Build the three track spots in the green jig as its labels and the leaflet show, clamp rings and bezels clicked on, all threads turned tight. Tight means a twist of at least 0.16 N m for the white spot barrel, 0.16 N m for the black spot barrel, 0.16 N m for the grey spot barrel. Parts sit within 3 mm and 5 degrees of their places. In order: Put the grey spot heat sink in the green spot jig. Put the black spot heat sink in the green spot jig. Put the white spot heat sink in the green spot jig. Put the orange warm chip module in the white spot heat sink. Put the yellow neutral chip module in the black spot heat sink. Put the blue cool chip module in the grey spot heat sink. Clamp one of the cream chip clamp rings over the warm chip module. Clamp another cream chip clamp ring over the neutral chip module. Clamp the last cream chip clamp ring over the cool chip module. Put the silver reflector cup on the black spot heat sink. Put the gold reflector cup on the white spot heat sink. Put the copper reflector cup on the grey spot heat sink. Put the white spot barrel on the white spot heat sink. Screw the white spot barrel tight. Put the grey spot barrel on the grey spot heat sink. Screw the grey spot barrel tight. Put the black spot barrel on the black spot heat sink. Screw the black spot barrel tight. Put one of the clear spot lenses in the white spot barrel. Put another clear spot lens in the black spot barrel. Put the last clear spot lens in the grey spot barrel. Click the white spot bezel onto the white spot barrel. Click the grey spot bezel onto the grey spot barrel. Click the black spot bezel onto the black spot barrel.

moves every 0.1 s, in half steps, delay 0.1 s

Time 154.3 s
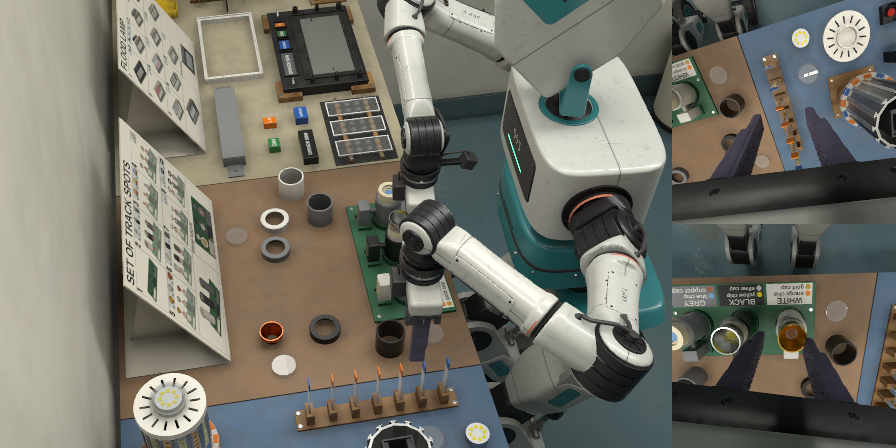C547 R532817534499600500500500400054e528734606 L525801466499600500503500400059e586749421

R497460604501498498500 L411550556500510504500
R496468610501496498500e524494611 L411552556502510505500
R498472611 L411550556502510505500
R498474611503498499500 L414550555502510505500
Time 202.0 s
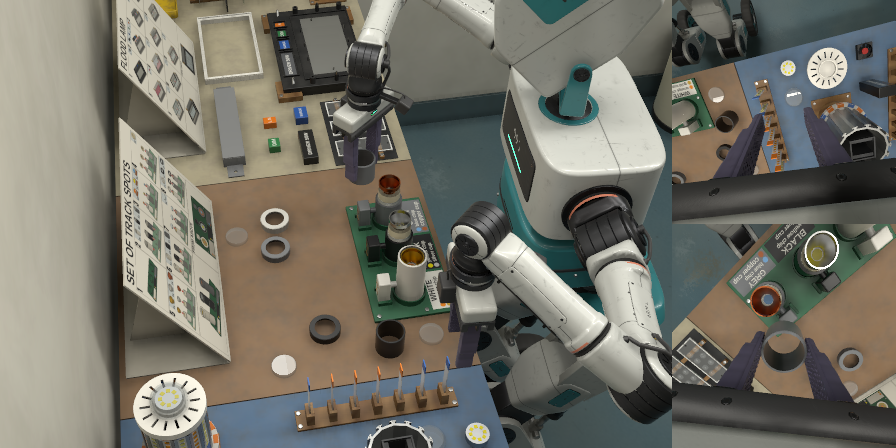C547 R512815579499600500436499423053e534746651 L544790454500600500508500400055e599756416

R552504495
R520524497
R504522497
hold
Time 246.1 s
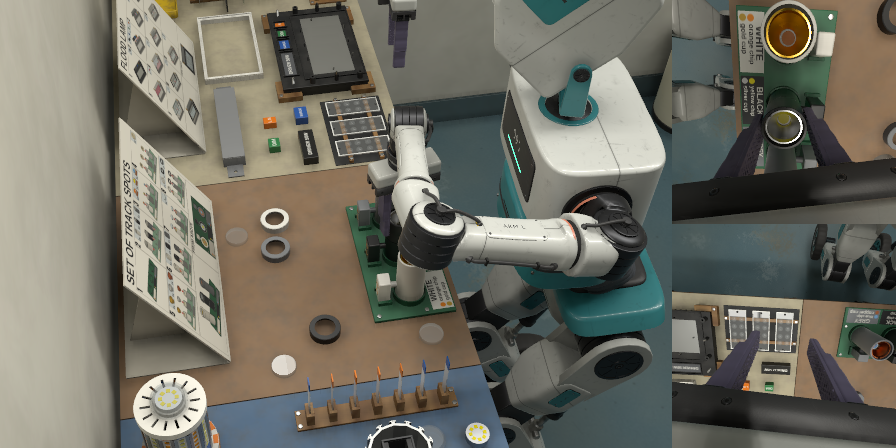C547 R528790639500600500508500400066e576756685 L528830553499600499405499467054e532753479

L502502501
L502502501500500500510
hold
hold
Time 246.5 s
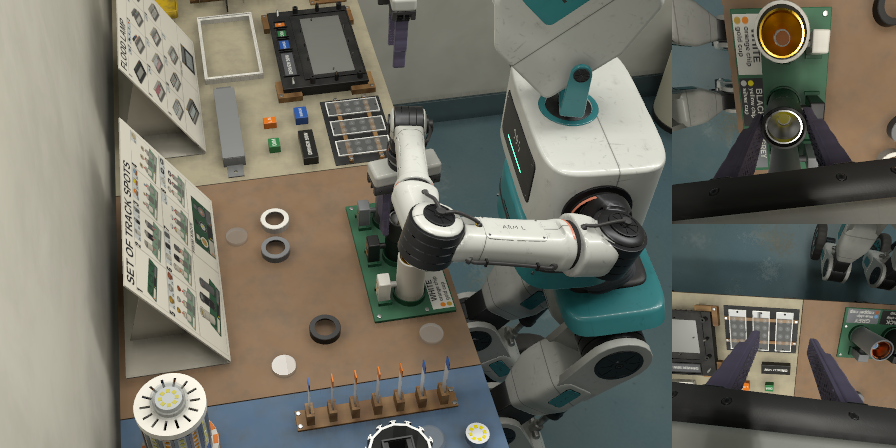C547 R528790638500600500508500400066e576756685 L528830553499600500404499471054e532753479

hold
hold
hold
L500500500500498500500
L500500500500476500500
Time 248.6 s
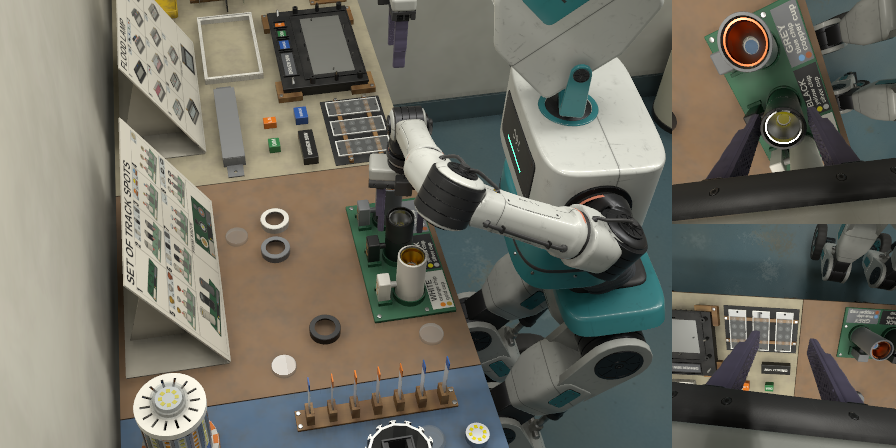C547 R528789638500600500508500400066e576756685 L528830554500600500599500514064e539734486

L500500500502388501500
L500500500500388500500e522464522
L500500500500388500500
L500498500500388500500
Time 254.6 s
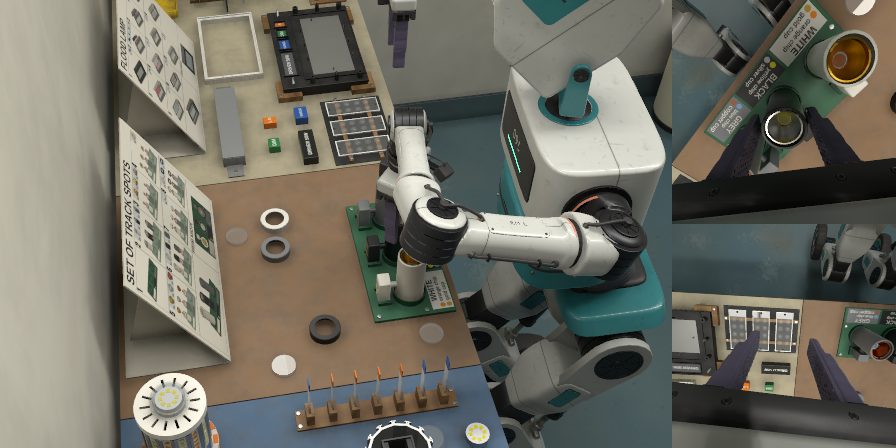C547 R528790638500600500508500400066e576756685 L528831554499600500459500409065e533750480

L500500500501388498500e507476504
L500498500501388498500
L500498500500388500500
L500500500500386500500
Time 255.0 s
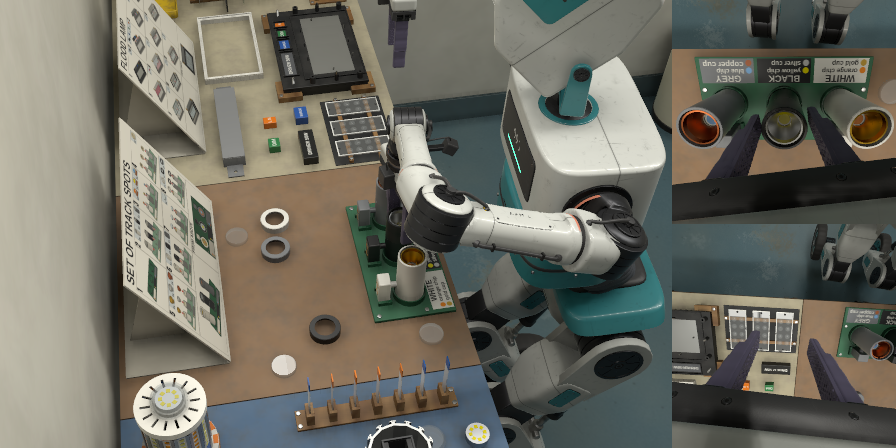C547 R528789639500600500508500400066e576756685 L528831554500600500541500409065e534745481

L500500500500386500500e512472508
L500500500500388500500
L500500500500388500500
L500500500502388501500e515468510
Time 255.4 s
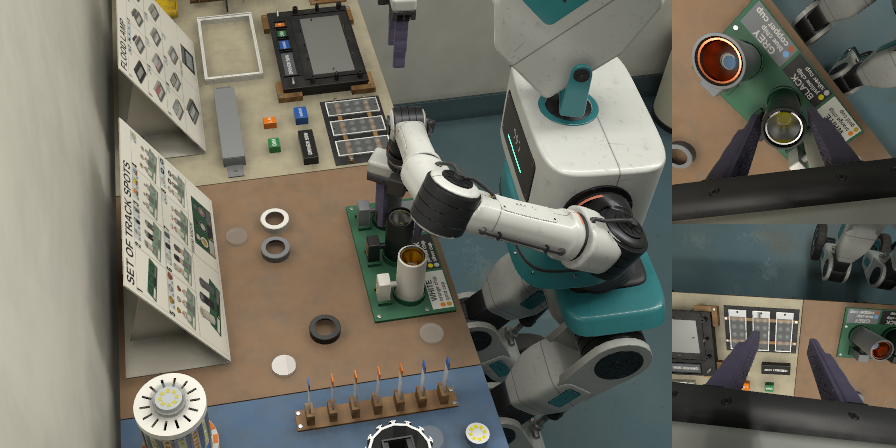C547 R528790639500600500508500400066e576756685 L528831554500600500596500471065e536740483

L500500500502386501500
L500498500500386500500
L500500500500388500500e520466519
L500500500500388500500
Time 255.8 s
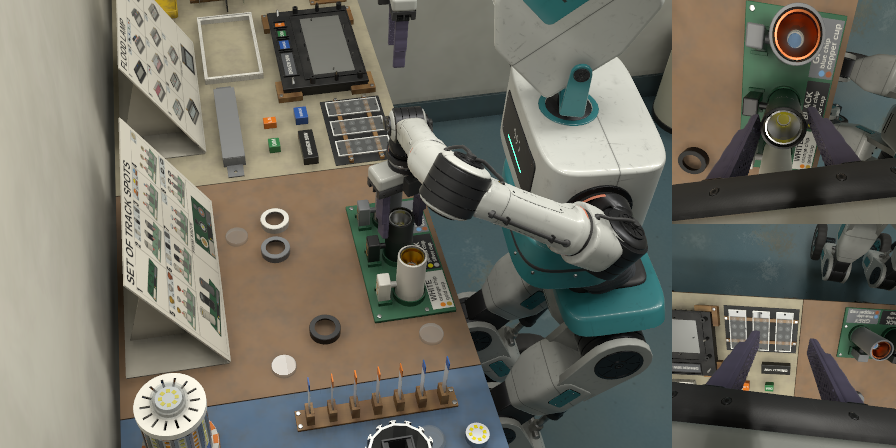C547 R528790639500600500508500400066e576756685 L528831553500600500585500553065e540733486

L500500500500388500500
L500500500500388500500
L500500500500386500500e528462528
L500500500500386500500
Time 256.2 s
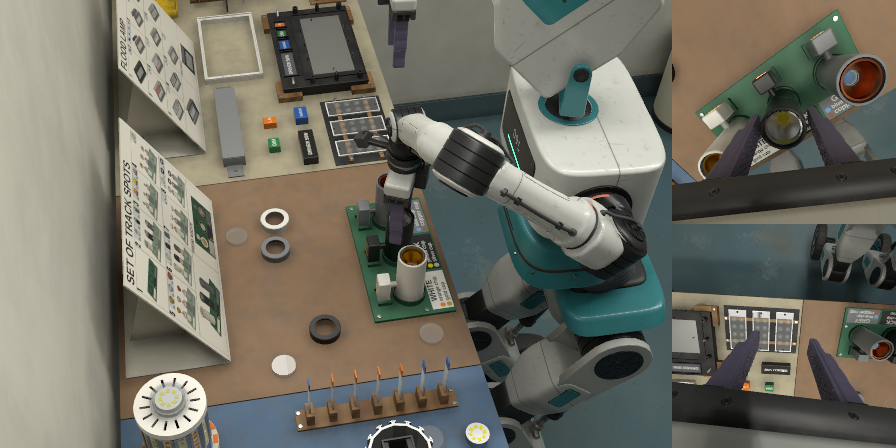C547 R528790639500600500508500400066e576756685 L528831554500600500517500599065e544726491

L500498500500388500500
L500500500500388500500
L500500500500390500484
L500500500500426500500
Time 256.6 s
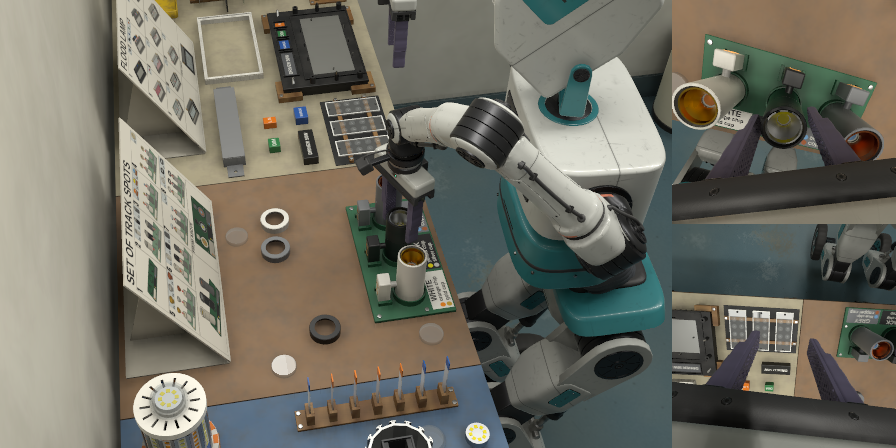C547 R528790639500600500508500400066e576756685 L528831554500600500429500571065e552717500

L500500500500472500500
L500500500500496500500
L500500500
hold
L500500500500502500494
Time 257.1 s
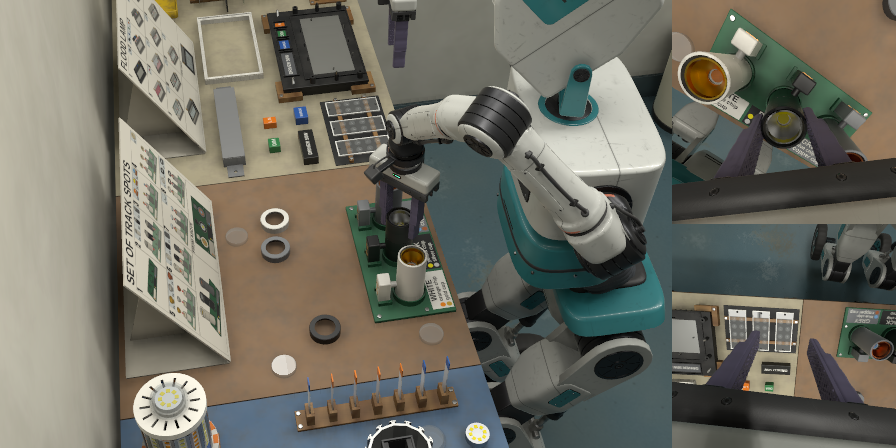C547 R528790639500600500508500400066e576756685 L528831554500600500421500561054e554716501

L500500500500522500500
L500500500500550500500
L500500500500578500500
L500500500500598500500
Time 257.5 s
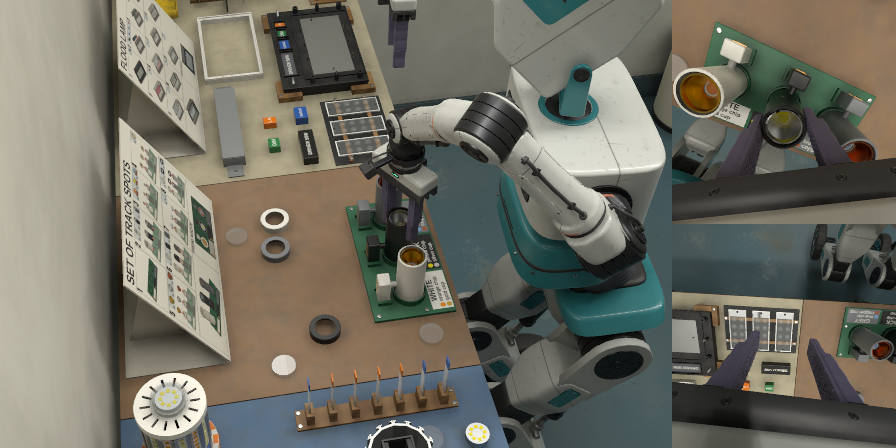C547 R528790639500600500508500400066e576756685 L528831554500600500439500579054e552717499

L500502500500606500500
L500502500500608500500
L500502500500608500500e474532471
L499502502500610500500
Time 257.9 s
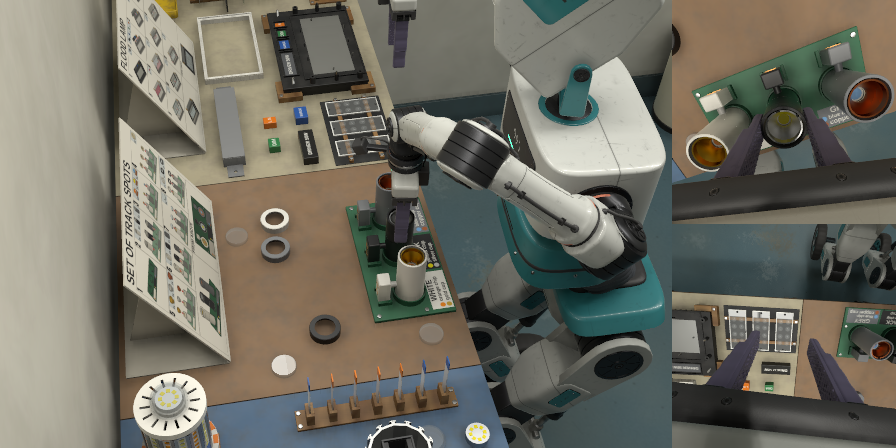C547 R528790638500600500508500400066e576756685 L528831553500600500514501599054e546724492

L499502502501610498500
L499502502501608498500e480532478
L500502500502608501500
L500502500502610501500
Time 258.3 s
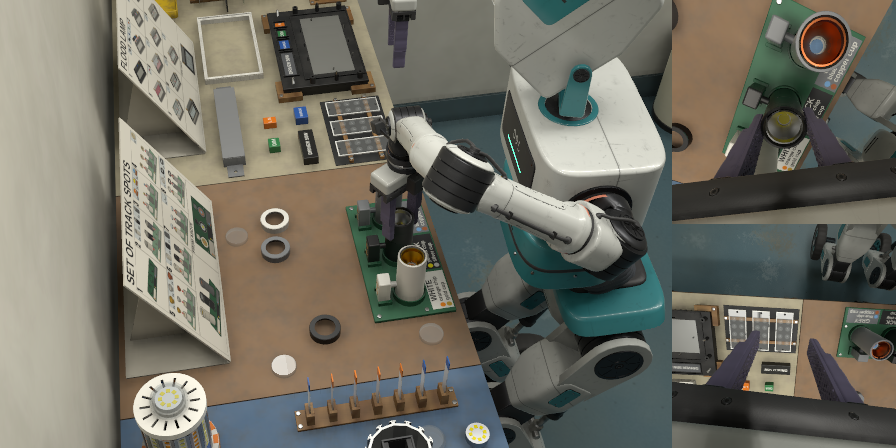C547 R528790638500600500508500400066e576756685 L528831553500600499582500557054e541731487

L499502502500610500500
L499502502500608500500e486528488
L501502503501608498500
L501502503503608499500
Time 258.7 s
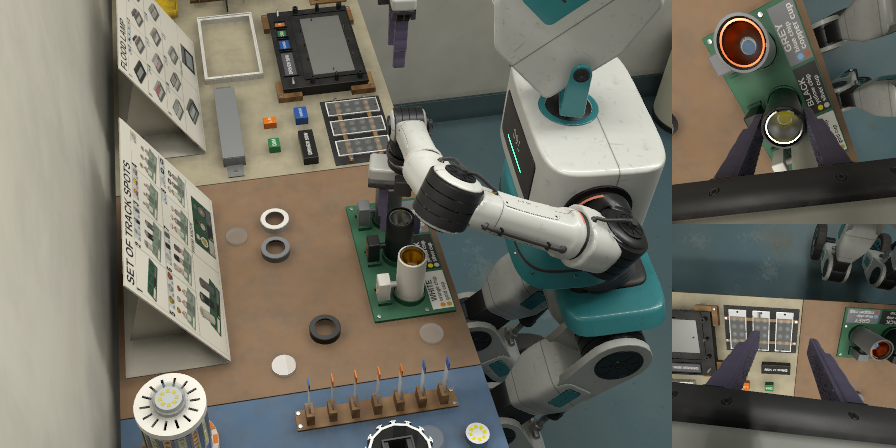C547 R528789639500600500508500400066e576756685 L528831553500600499598500479054e537738484

L500502500500608500500e489526490
L500502500500610500500
L500502500500610500500
L500502500500608500500e492522494
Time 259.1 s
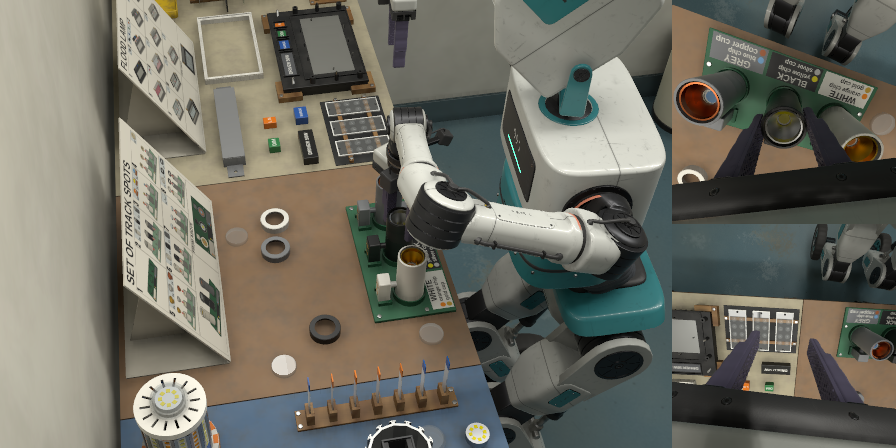C547 R528790639500600500508500400066e576756685 L528831554500600500551500414054e535744481

L500502500500608500500
L500502500500608500500
L500502500500592500500
L500502500500572500500e497510496
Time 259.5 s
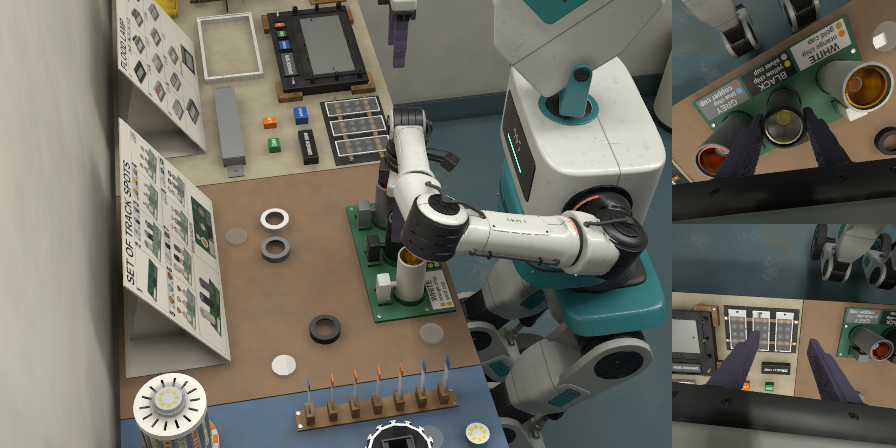C547 R528790639500600500508500400066e576756685 L528831554500600500475500403054e533749480

L502502501500562500500
L502502501502558501500
L502502501502558501500
L502502501500558500500
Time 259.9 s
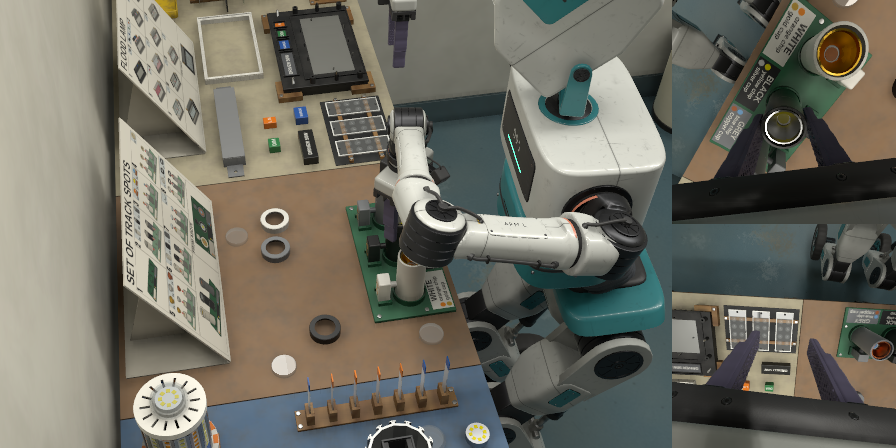C547 R528790639500600500508500400066e576756685 L528831553500600500435500424054e532752479

L501502503500542500500
L499502502500520500504
hold
hold
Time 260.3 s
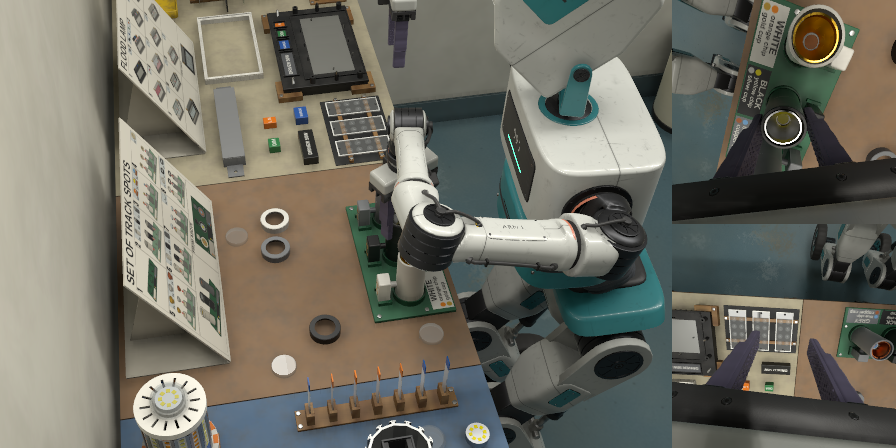C547 R528790638500600500508500400066e576756685 L528831554500600500419500441055e532753479

hold
hold
L502502501500502500512
hold
hold
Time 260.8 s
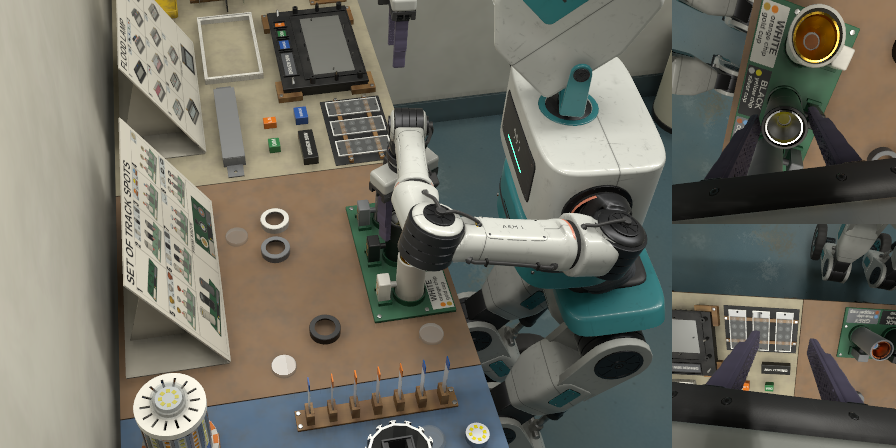C547 R528790639500600500508500400066e576756685 L528831554500600500419500441067e532753479

hold
L498492499
L498474499
L497452496500498500495
L490432488500496500500e515462488
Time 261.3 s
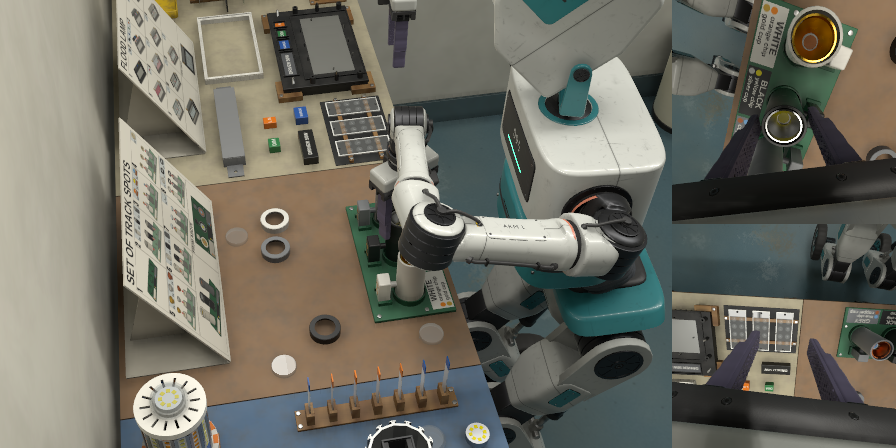C547 R528790639500600500508500400066e576756685 L528829554500600500419500442067e532752479

L478432473500492500500
L456458449500484500500
L440492429498476499500
L434514422498472499500
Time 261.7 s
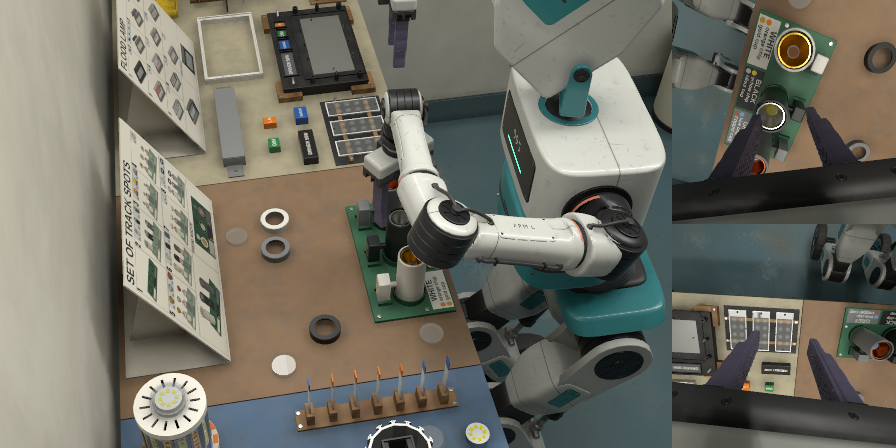C547 R528790639500600500508500400066e576756685 L521816545500600500425500434062e536747470

L436526423500470500500
L438530424500466500500
L437532425500464500500
L438534428499464502500e513512466
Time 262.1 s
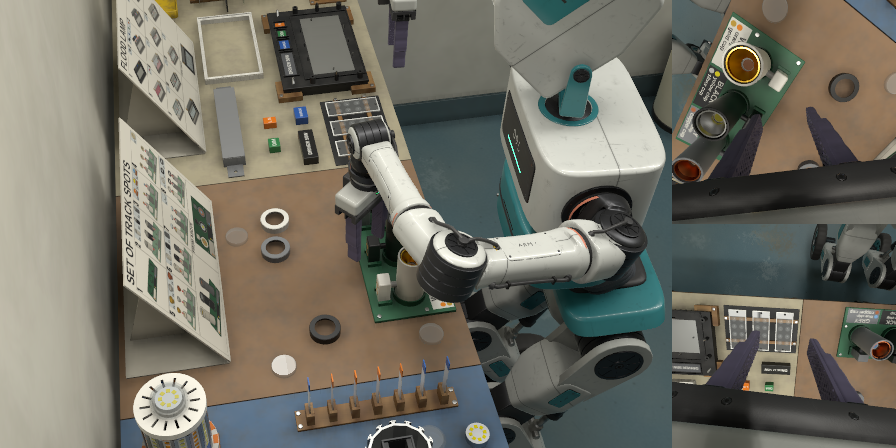C547 R528789638500600500508500400066e576756685 L509821530500600500440501420062e538751461

L440534429499464502500e509514473
L440530429499464502500e508518475
L441532427500466500500
L439532426500466500500
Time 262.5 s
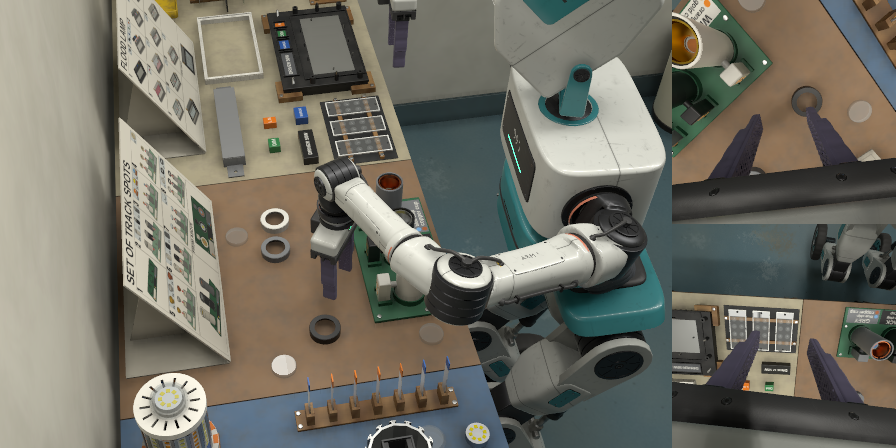C547 R528790639500600500508500400066e576756685 L494829513500600501467501406062e540756453

L437536425499466502500
L436536427499470502500
L438538428499474502500
L442544433499478502500
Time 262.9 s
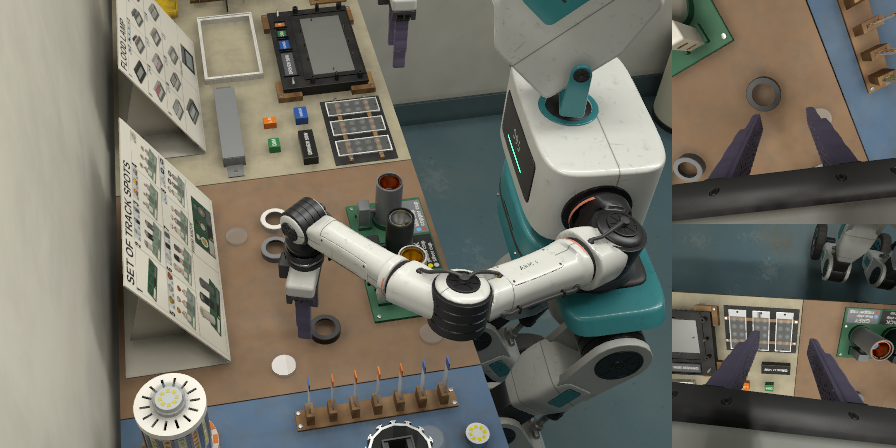C547 R528790639500600500508500400066e576756685 L482836499500600501488501401062e540761452

L454546445499484502500
L474542471499492502500
L491532491
L498516499
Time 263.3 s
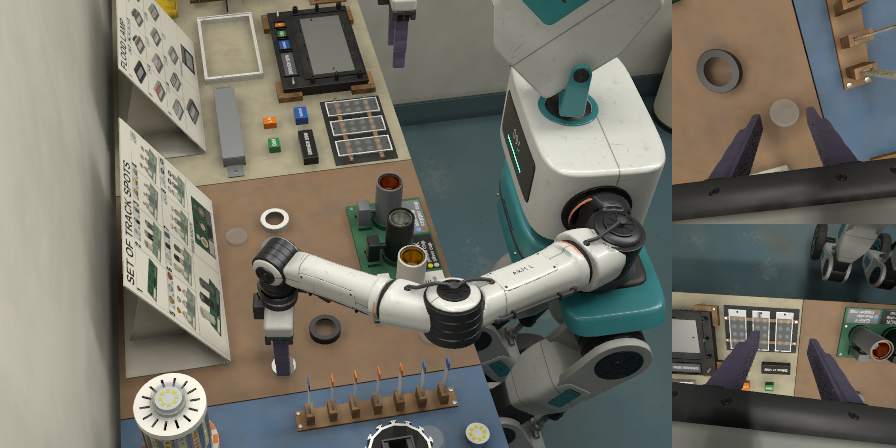C547 R528790638500600500508500400066e576756685 L472846487500600501500501400062e539768453

hold
L499500502
hold
hold
L500510500
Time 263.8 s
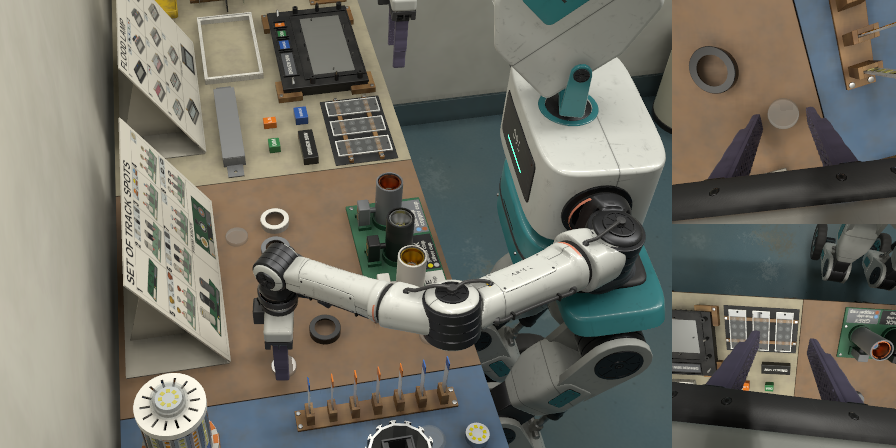C547 R528790639500600500508500400066e576756685 L472847487500600500500500400062e539768453

L501518503
L501522503
L500518500
L501512498
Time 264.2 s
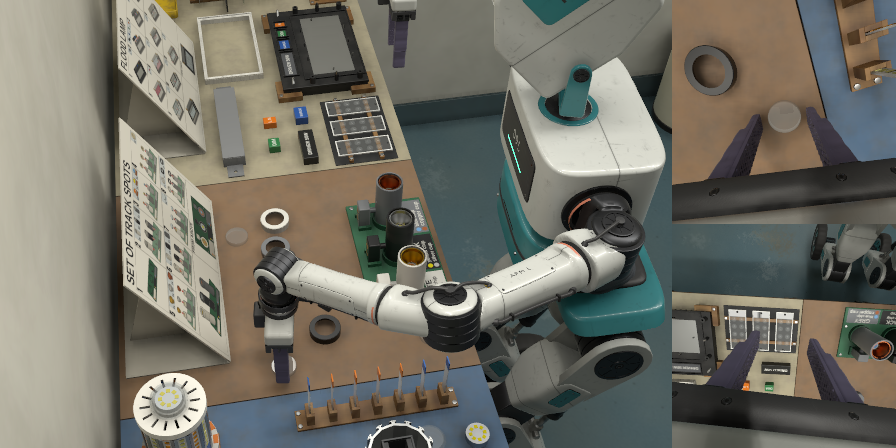C547 R528790639500600500508500400066e576756685 L472851487499600500500500400062e538769454

L500506500
hold
hold
L500500500498500499481
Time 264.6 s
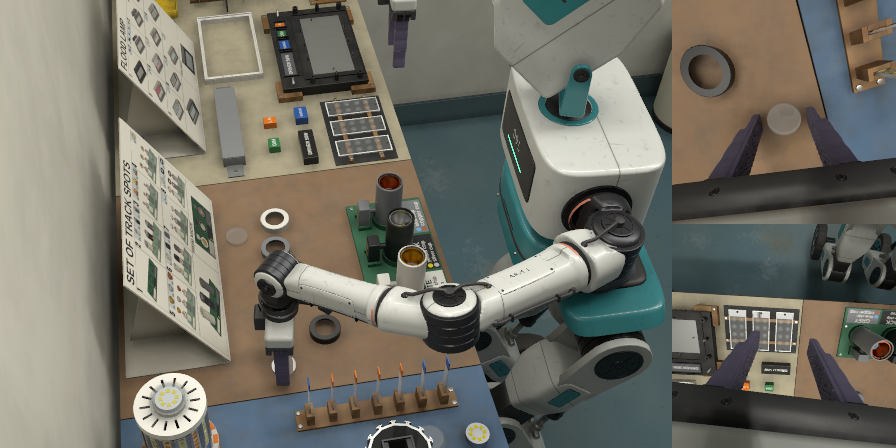C547 R528790639500600500508500400066e576756685 L472852487499600500500500400062e538770454

hold
hold
hold
hold
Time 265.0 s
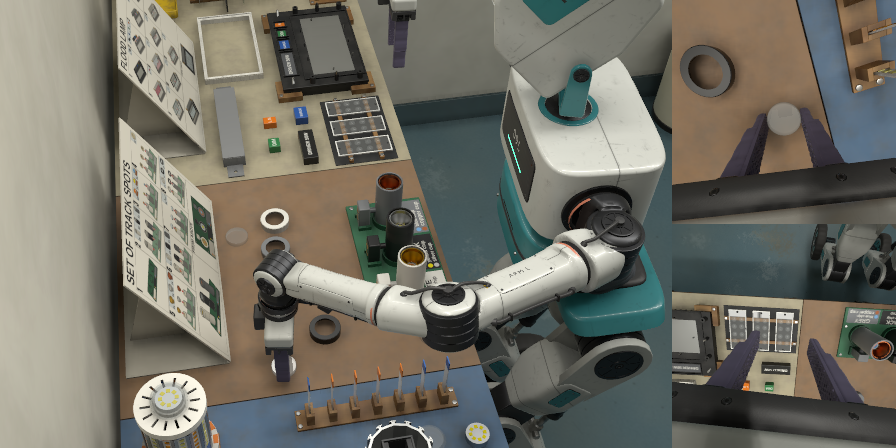C547 R528790639500600500508500400066e576756685 L472852487500600500500500400045e538770454

hold
L505484503500500500497
L513466509500500500497
L535452524e514464482
L556448540
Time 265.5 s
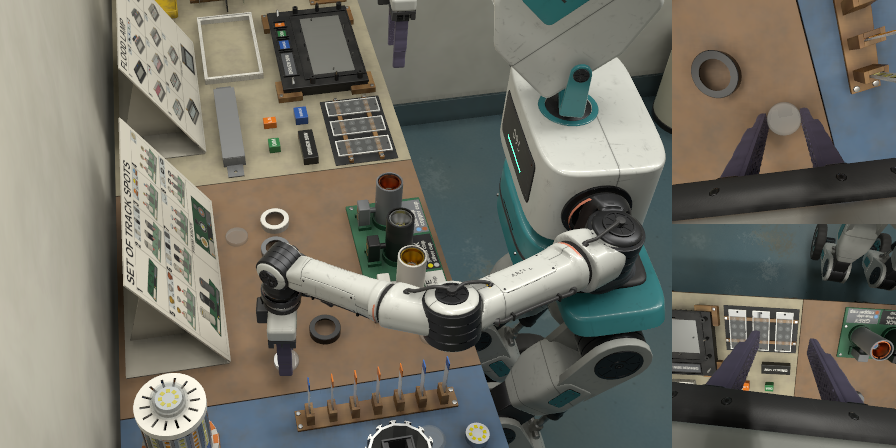C547 R528790639500600500508500400066e576756685 L474847489500600499500499400045e539768453

L571448550
L577452552501500498500
L578454553
L578454553
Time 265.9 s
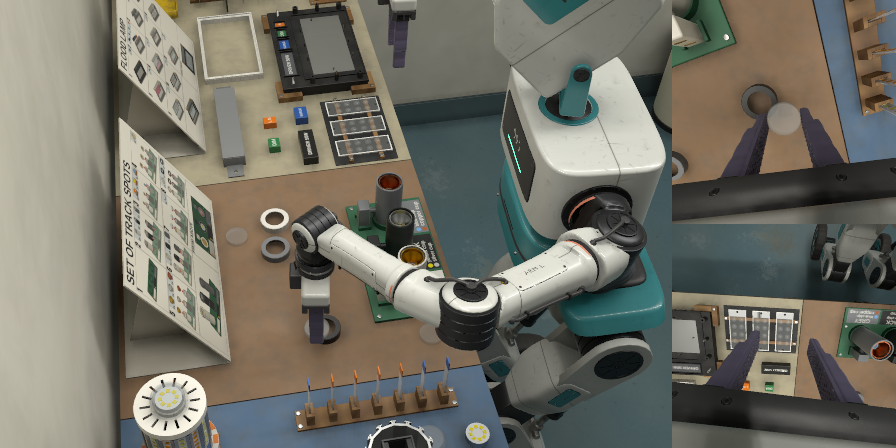C547 R528790638500600500508500400066e576756685 L492835501499600500500500400045e544759447

L578454553
L580456554e508468502
L579456556e505466507
L579454556e503466513
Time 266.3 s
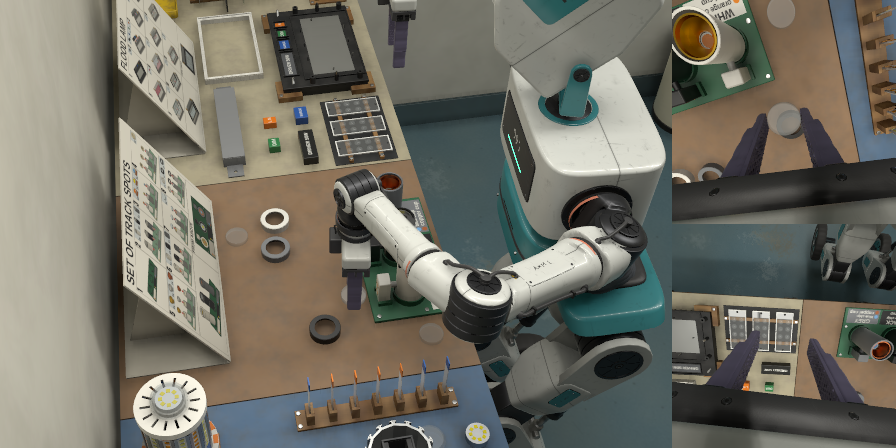C547 R528790638500600500508500400066e576756685 L506827511499600500500500400045e545754447

L579456556501500498500e500466518
L579458556e499464524
L577466555
L571476550
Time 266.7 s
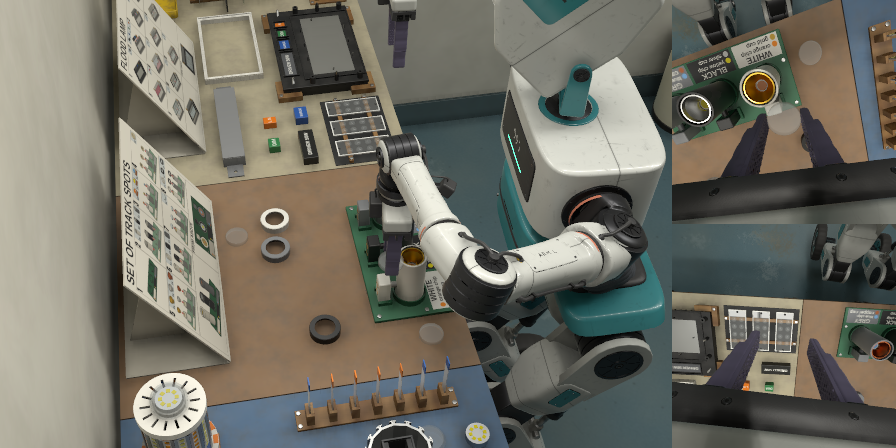C547 R528790639500600500508500400066e576756685 L523817523499600500500500400045e546746451

L548500533
L521522515
L504520504
hold
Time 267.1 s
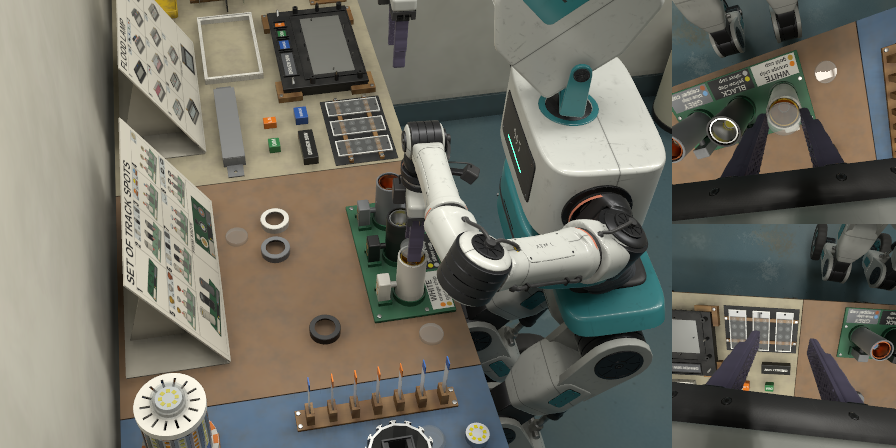C547 R528790639500600500508500400066e576756685 L532818529500600500500500400045e544743455

hold
L501508498
L501516498
L501518498
L500514500
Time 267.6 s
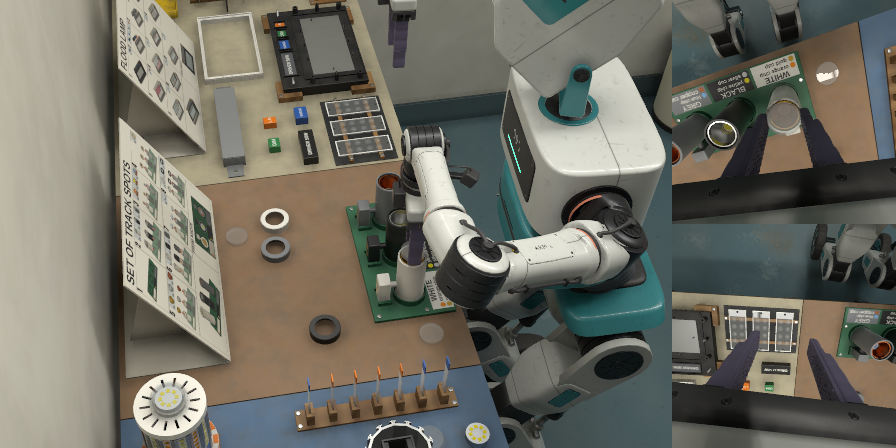C547 R528790639500600500508500400066e576756685 L532820529500600500500500400045e544745455

L500508500
L500504500
hold
hold
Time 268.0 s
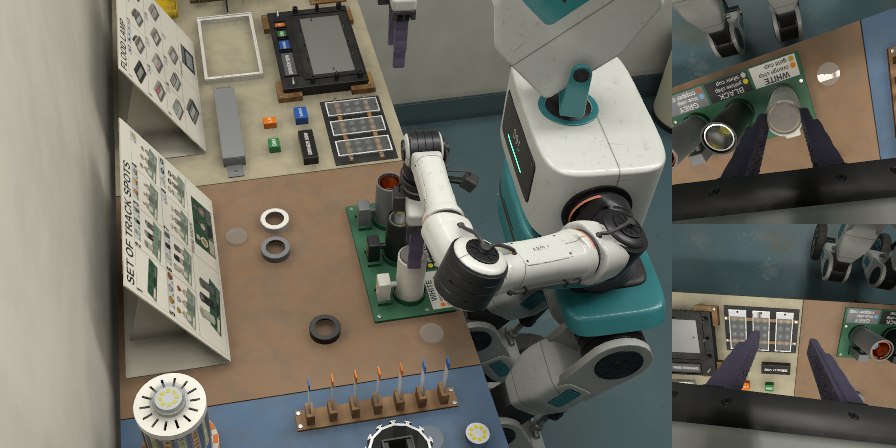C547 R528790639500600500508500400066e576756685 L532822529500600500500500400045e543746455

L498502499500500500512
hold
hold
L500502500
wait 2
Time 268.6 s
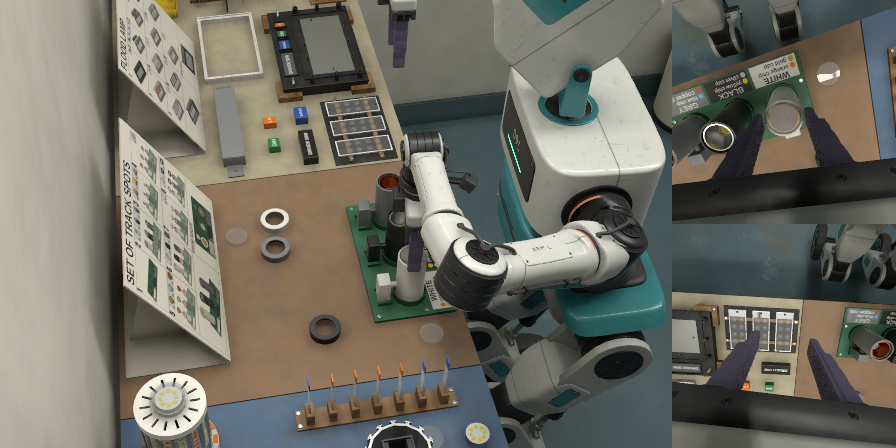C547 R528790639500600500508500400066e576756685 L532822529500600500500500400057e543746455

L501490498500500500504
L503474495500502500500
L509468473500516500500e523486473
L524476440500540500500e541500442
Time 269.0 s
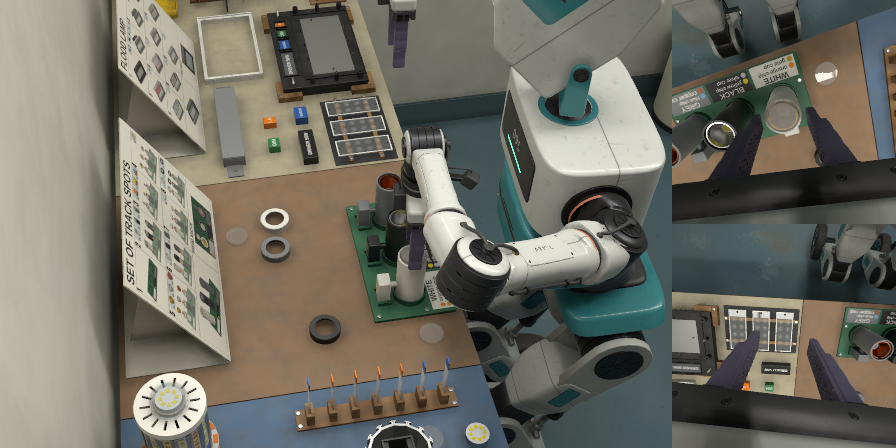C547 R528790639500600500508500400066e576756685 L533819528500600500498500400061e544745454

L533498418500558500500e551522422
L535524414500566500500e553540422
L526552430498562499500
L518580451498546499500
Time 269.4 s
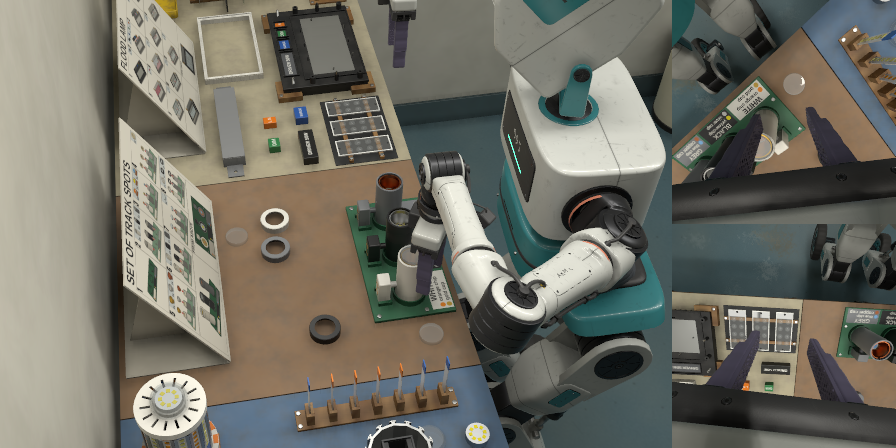C547 R528790638500600500508500400066e576756685 L540823509499600501452500412061e556752436

L511594470498532499500
L507596486498522499500
L503582495500514500500e492538498
L501562498e493524501
